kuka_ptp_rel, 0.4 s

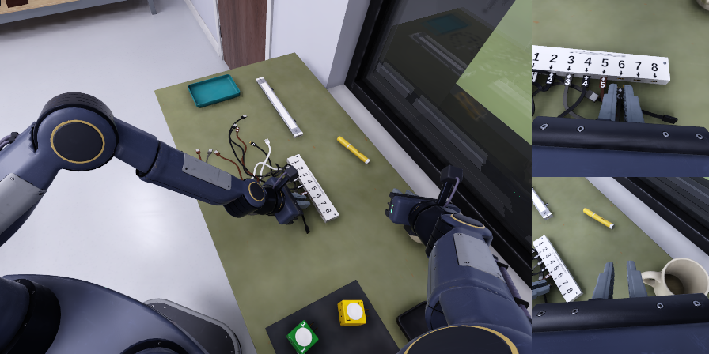R joints 50 30 13 90 44 25 85, 559 -489 155, 73 13 -67, 18 -98 0, 17. L joints -35 81 9 72 53 -16 106, 542 -285 21, 53 -53 -67, -71 -71 0, 9. Torso joints 522. Camera 164 -292 702, 52 16 -84, 33 -94 3

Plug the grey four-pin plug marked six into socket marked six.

R: PTP_REL {A1 0.00, A2 0.03, A3 -0.01, A4 -0.05, A5 -0.02, A6 0.04, A7 0.01}
L: PTP_REL {A1 -0.74, A2 0.43, A3 -1.08, A4 -1.33, A5 1.71, A6 1.03, A7 -0.81}
L: GRIP(4.3)
